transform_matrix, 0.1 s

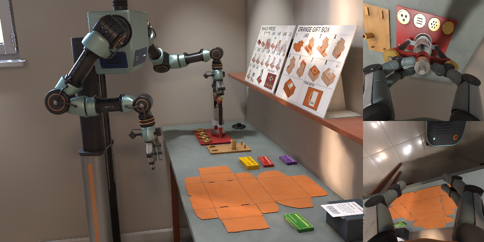R 216 -249 128, 14 0 -99, 0 100 0, 74, tips 0 -46 145, 12 45 147, -12 45 147. L 437 493 245, 0 0 -100, -40 92 0, 28, tips 0 23 129, 12 -22 131, -12 -22 131. Base. Camera 513 -1608 645, -13 96 -25, 99 13 -4
right matrix: -0.990 0.001 0.138 0.216 0.002 1.000 0.002 -0.249 -0.138 0.002 -0.990 0.128; gripper: 0.074; thumb: 0.000 -0.046 0.145; index: 0.012 0.045 0.147; middle: -0.012 0.045 0.147
left matrix: -0.918 -0.397 -0.002 0.437 -0.397 0.918 0.004 0.493 0.000 0.004 -1.000 0.245; gripper: 0.028; thumb: 0.000 0.023 0.129; index: 0.012 -0.022 0.131; middle: -0.012 -0.022 0.131
base: 0.000 0.000 0.000

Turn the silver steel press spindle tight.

right matrix: -0.990 0.001 0.139 0.216 0.002 1.000 0.002 -0.248 -0.139 0.003 -0.990 0.128
left matrix: -0.617 -0.787 -0.004 0.436 -0.787 0.617 0.002 0.493 0.001 0.005 -1.000 0.245; gripper: 0.027; index: 0.012 -0.021 0.130
